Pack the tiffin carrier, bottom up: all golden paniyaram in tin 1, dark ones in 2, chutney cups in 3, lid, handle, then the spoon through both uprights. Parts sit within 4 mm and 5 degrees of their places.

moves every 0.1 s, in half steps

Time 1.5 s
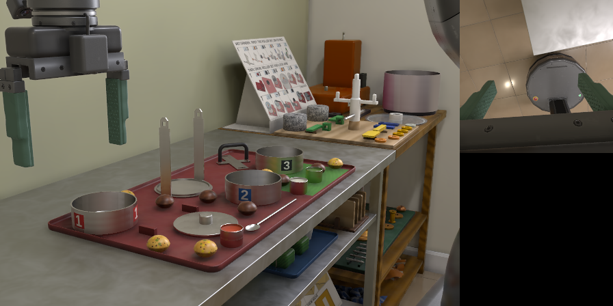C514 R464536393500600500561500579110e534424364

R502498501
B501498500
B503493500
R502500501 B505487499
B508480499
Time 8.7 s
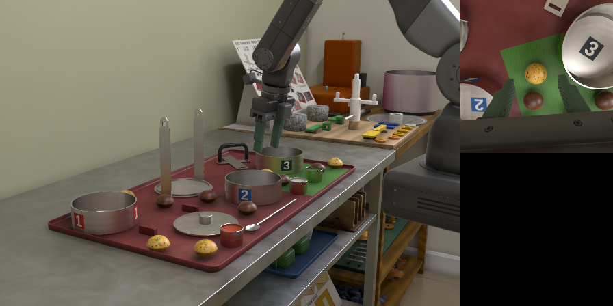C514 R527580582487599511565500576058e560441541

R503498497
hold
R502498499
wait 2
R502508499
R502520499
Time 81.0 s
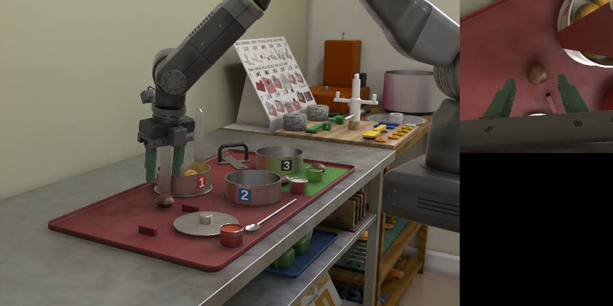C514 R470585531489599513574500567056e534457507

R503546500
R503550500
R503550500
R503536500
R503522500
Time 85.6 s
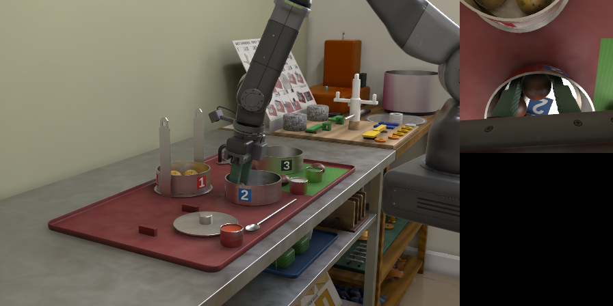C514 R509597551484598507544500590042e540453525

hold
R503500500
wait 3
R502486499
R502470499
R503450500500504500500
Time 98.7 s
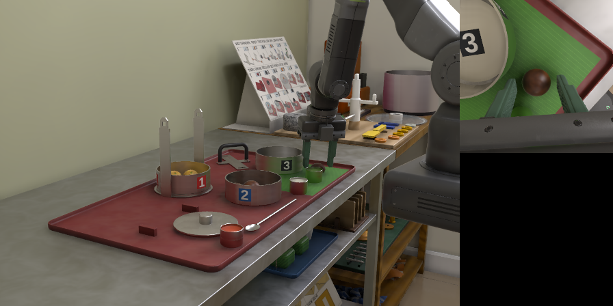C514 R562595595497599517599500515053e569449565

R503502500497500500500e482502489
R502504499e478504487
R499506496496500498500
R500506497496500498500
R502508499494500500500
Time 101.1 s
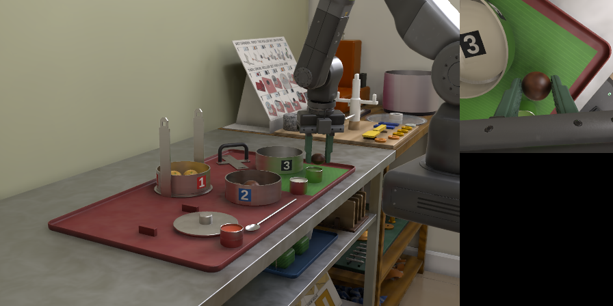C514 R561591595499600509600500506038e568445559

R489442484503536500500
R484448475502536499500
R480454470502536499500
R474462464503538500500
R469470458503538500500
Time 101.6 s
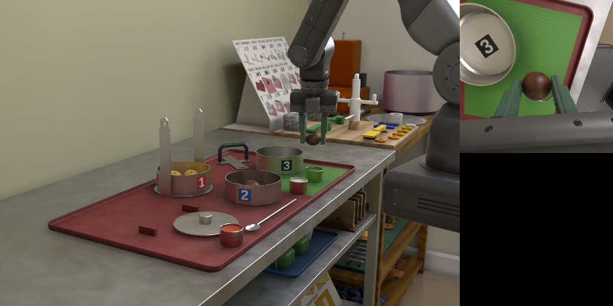C514 R556577588503599511596500472038e572436546

R464478452502536499500
R460484447500536500500
R456488443501538502500
R455492438503538500500
R455496438502536499500
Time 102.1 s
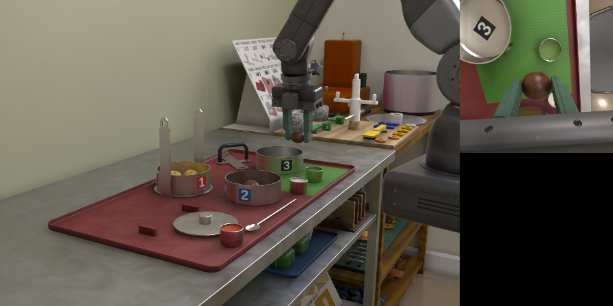C514 R545573574508599511581501441038e568434534

R454498440502536499500
R454502440502538499500
R456506440500538500500
R458514441500536500500
R459520446502536499500
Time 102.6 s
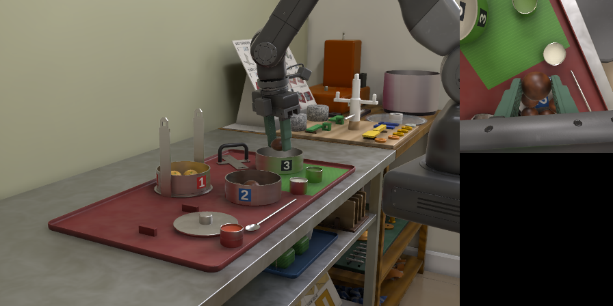C514 R532575557513599509556501417038e560436524

R465532453500536497500
R474542464499536498500
R487552479500530500500
R498558491500522500500
R506558498500512500500
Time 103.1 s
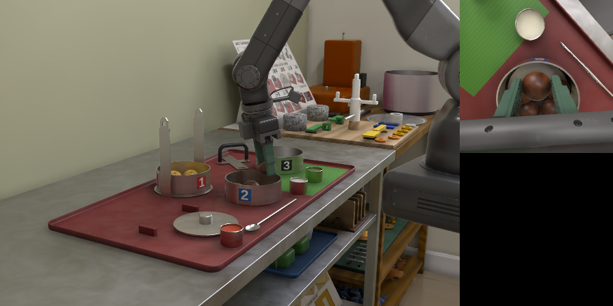C514 R526587549517598505530500404038e547446522

R508552501
R507540502
R504528502498500501504
R503514500
R500504500
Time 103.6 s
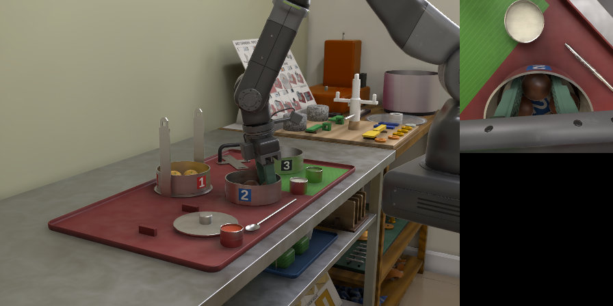C514 R527598550517598505528500404042e540453525

hold
hold
hold
hold
R503486500
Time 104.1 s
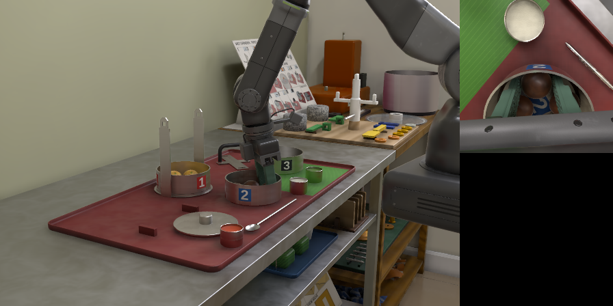C514 R527598549517598505528500404042e540453525

R503472500
R502454499501498502500
R502444499501492502474
R503454497500480503500
R503474497498470504500
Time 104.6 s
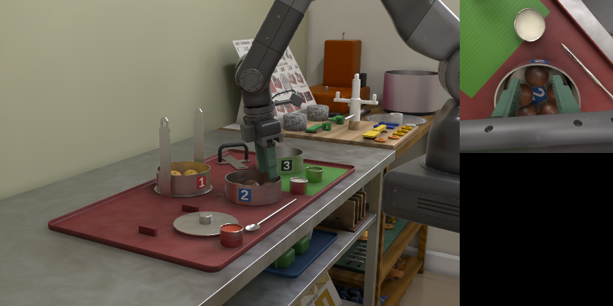C514 R527587549515599506535501406042e548445522

R503484495497466505500
R506486492495464507500
R508486488495464507500
R510488487495464507500
R510490484495464507500
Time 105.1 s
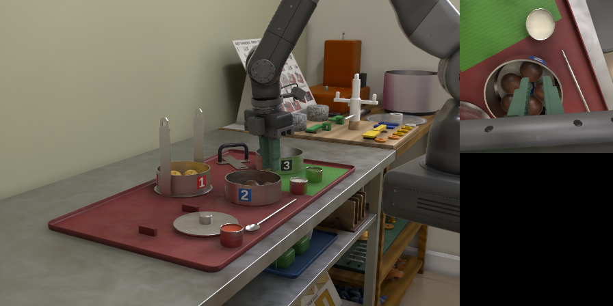C514 R528583547507600506564500423016e553440520

R510492484495462507500
R513494481495462504500
R513492481495464504500
R511492482493468504500
R510494487493472504500
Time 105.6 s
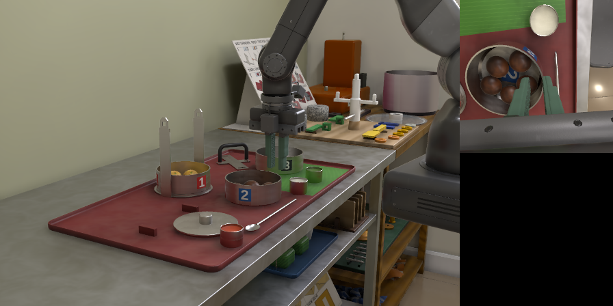C514 R531581542501600502586500449016e557437518

R508496491496480501500
R508498493498486501500
R505498496
hold
hold
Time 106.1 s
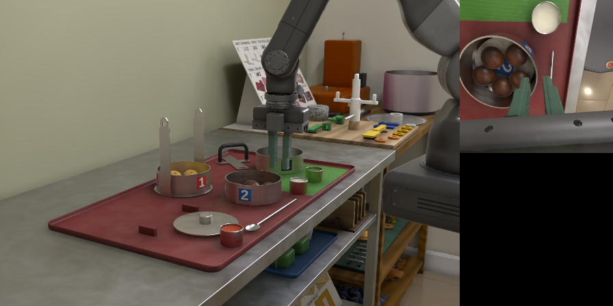C514 R532581540500600501591501459016e558436518

hold
R501512502
R501524502
R500540500
R502550499
R503544500
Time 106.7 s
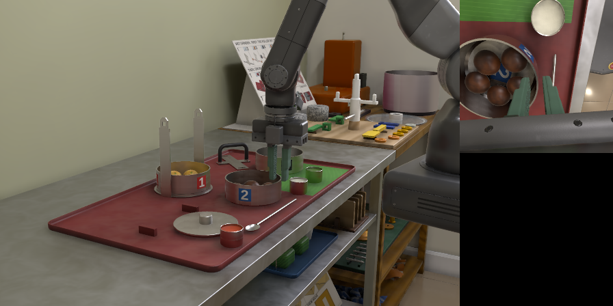C514 R532589540500600501591500459016e550442520

R501530502
R501516502
hold
hold
R502498499500500500484
R502498499
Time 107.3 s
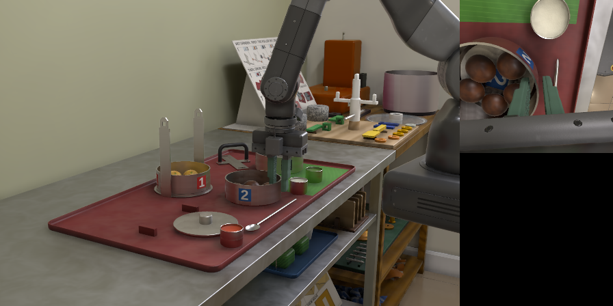C514 R532594541500600501591500459016e547446521

hold
R503498500
hold
hold
hold
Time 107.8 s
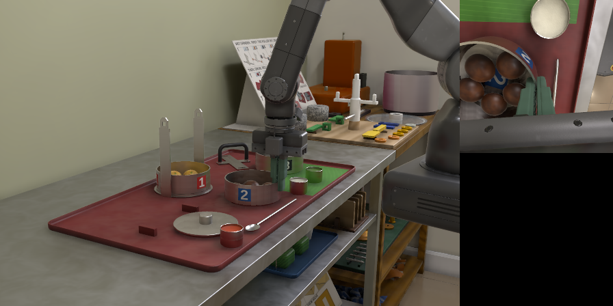C514 R532593541500600501591500459002e547446521

hold
R503488500
R500474500
R494454502498498501500
R484438506498496501500
R466436513500496500500
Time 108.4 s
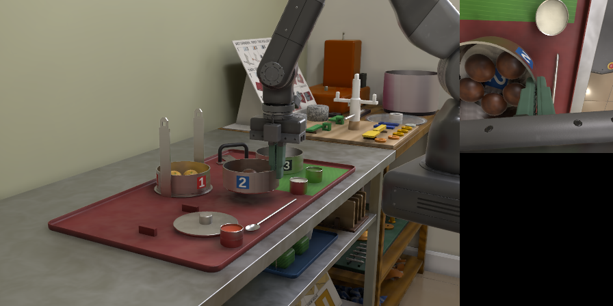C514 R530585541500600500592500460002e554439520

R447446519501496502500
R430458526501496502500
R417468532500496500500
R417484532500496500500
R427498528501496502500
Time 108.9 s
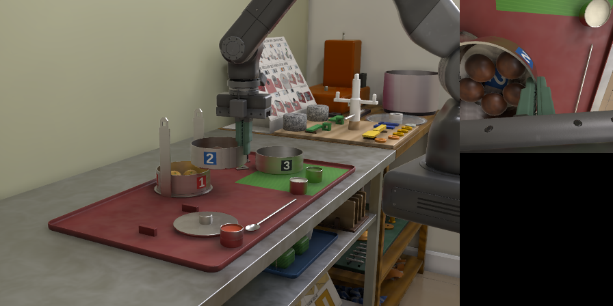C514 R511575548501600500593499463002e554439521

R447502519
R469500510500498503500
R488498505
hold
hold
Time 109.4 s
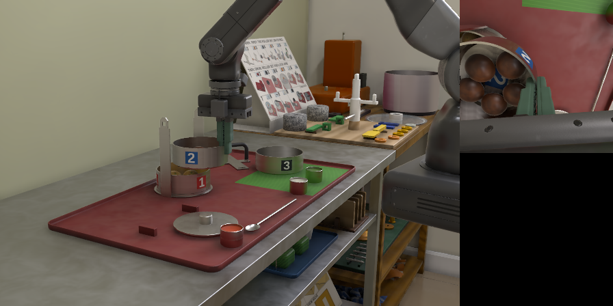C514 R503576551500600500594500465002e550443523

hold
R495500504
R485502510
R469504519
R458506525
R463508524501500502500
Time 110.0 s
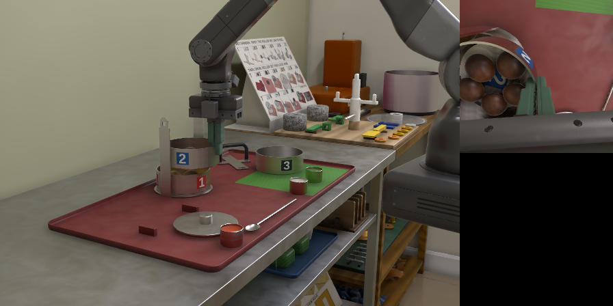C514 R496577555500600500594500465002e547446525

R472508519
R485510510
R495514504
R500514500
R503510500
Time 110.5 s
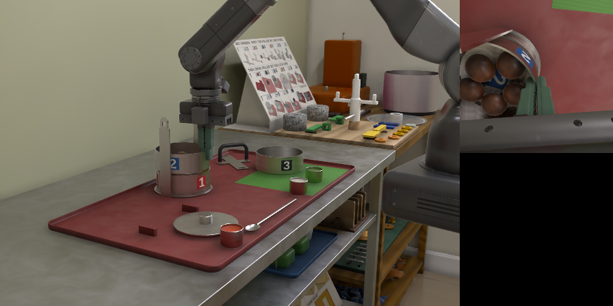C514 R492581558500600500594500465002e543451527

R503504500
hold
hold
R502500499500500500510
R502500499500500500507
hold
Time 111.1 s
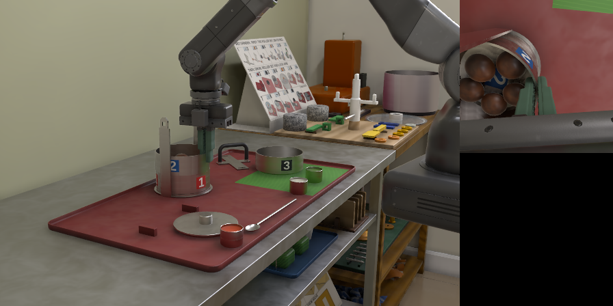C514 R492582557500600501594500465012e542451527

R503498500
hold
hold
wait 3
R503488500
R502474499
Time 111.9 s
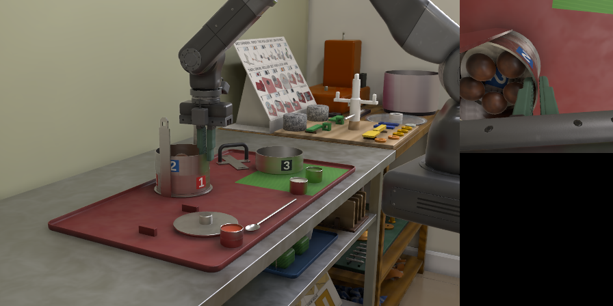C514 R492580558500600500594500465008e543451527

R503464495
R505460485500500500540
R510466465500500500540
R513474441500500500540
R516484418500500500540
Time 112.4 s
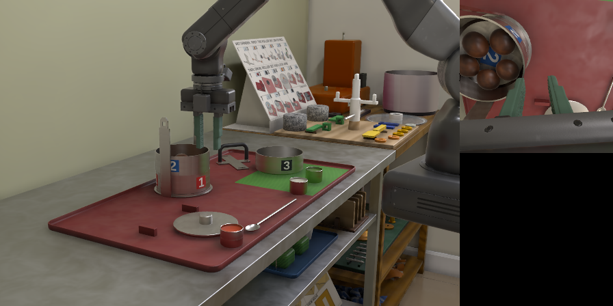C514 R494572548500600501594500465041e548444521

R520492404500500500528
R521500398
R521506398
R521510398
R522514397
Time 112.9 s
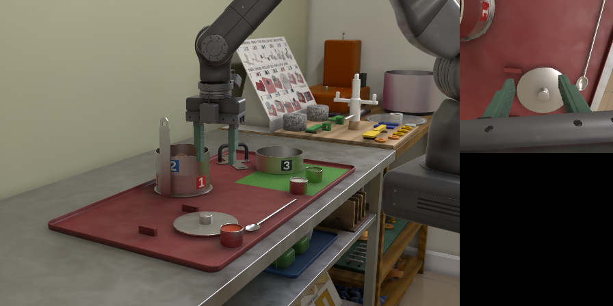C514 R499573520500600501594500465058e551440506

R522518400
R520520401
R520524401
R522526402
R521524411
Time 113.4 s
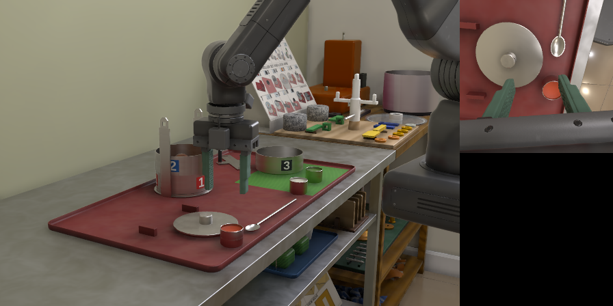C514 R504580493500600501594500465058e552442490

R516522423
R511516446
R508508467
R505502485
hold
